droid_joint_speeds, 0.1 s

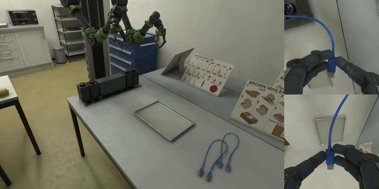R joints -29 34 104 -45 -111 -88, 651 8 1178, 50 22 -83, -25 96 10, 10, tips 0 -17 145, 12 10 146, -12 10 146. L joints 16 25 111 -30 -111 -129, 565 388 1101, 12 -12 -99, 17 98 -10, 7, tips 0 14 144, 12 -7 146, -12 -12 146. Torso joints 691. Base. Camera 1769 -457 1479, -75 42 -51, 48 88 3

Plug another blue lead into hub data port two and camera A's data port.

[-0.04, -0.15, 0.24, -0.03, -0.02, 0.02, 1.00, 0.000, 0.000, 0.000, 0.000, 0.000, 0.000, 0.000, 0.000, 0.000, -0.01, -0.17, 0.23, -0.09, 0.00, -0.01, 1.00, 0.000, 0.000, 0.000, 0.000, 0.000, 0.000, 0.000, 0.000, 0.000, -0.001, 0.000, 0.000, 0.00]
